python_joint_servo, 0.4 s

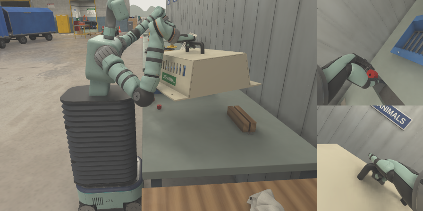R joints 46 50 32 124 106 -126 65, 489 -345 348, 43 22 -88, 88 11 45, 0, tips 54 81 67, 18 32 51, 4 36 46. L joints 66 90 -10 58 127 -116 15, 508 584 361, 0 0 -100, -98 20 0, 21, tips 14 -21 104, 18 -54 105, 4 -55 105. Torso joints 183. Base. Camera 260 -1379 507, 6 93 -37, 100 -7 -2
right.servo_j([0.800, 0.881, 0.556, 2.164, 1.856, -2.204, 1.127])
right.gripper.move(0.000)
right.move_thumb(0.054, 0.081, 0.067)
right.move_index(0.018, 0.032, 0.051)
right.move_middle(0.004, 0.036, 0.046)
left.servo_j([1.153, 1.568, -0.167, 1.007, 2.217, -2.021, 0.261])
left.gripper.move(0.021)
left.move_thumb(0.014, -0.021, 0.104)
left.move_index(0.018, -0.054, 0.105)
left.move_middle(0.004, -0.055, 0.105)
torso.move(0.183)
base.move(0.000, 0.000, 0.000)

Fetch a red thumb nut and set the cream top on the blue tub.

right.servo_j([0.937, 0.849, 0.342, 2.232, 1.911, -2.138, 1.211])
right.move_index(0.019, 0.035, 0.050)
right.move_middle(0.004, 0.037, 0.045)
left.servo_j([1.144, 1.569, -0.163, 1.008, 2.219, -2.017, 0.258])
left.gripper.move(0.006)
left.move_thumb(0.015, -0.034, 0.101)
left.move_index(0.017, -0.047, 0.103)
left.move_middle(0.004, -0.050, 0.104)
torso.move(0.184)
